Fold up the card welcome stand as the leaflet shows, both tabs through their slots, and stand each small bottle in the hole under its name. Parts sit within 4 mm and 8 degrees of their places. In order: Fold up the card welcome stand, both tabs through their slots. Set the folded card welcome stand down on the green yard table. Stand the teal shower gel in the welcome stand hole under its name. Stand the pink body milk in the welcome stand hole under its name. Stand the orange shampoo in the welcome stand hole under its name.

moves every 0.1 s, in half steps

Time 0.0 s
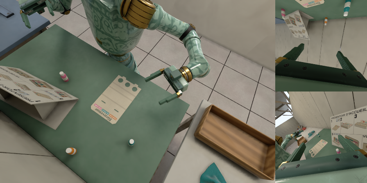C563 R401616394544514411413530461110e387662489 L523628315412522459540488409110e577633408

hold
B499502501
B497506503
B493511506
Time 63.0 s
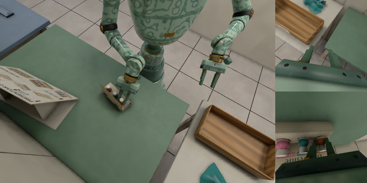C563 R491679323470574439590500456026e471639418 L603660341484568429403500523050e658619435

hold
R500502500
hold
R500502500500500500512
hold
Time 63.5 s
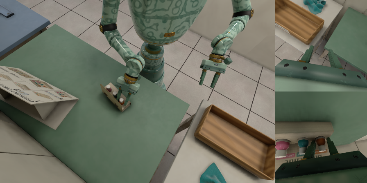C563 R491679323470574440590500456038e471639417 L603660341484568429403500523050e658619435

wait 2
R499498502
hold
R499496502
R504480508
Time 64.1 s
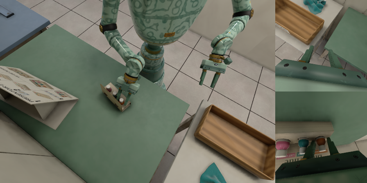C563 R491678323470574440590500456038e470639418 L603660341484568429403500523050e658619435

R508460513
R517436518
R528422516500500500508e540506507
R547426497e561510483
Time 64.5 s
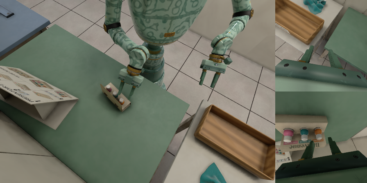C563 R495667326470574439590500456046e476640420 L603660341484568429403500523050e658619435

R563438477500500500504e576510463
R558452471e571504459
R543466479e551500469
R522482491e527500482
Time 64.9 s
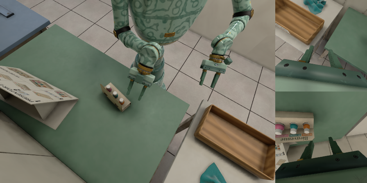C563 R506656321470574440590500456050e489641413 L603660341484568429403500522050e658619435

R507494498e508500494
Re501498498
hold
hold
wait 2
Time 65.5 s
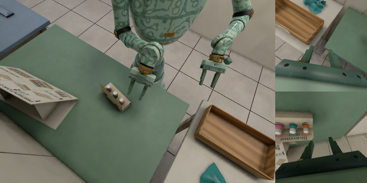C563 R507655321470574440590500456050e490641413 L603660341484568429403500523050e658619435

R497500501
hold
hold
hold
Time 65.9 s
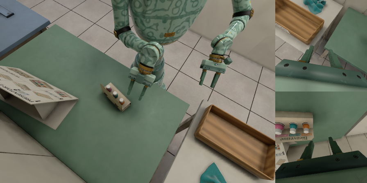C563 R507655321470574439590500456050e490641413 L603660341484568429403500523050e658619435

hold
hold
hold
hold
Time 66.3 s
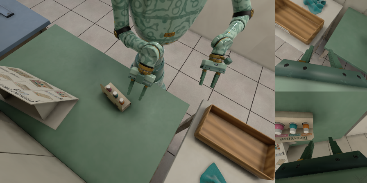C563 R507655321470574439590500456050e490641413 L603660341484568429403500523050e658619435

hold
hold
hold
hold
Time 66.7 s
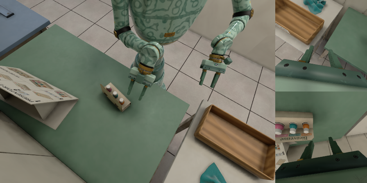C563 R507655321470574439590500456050e490641413 L603660341484568429403500523050e658619435

done
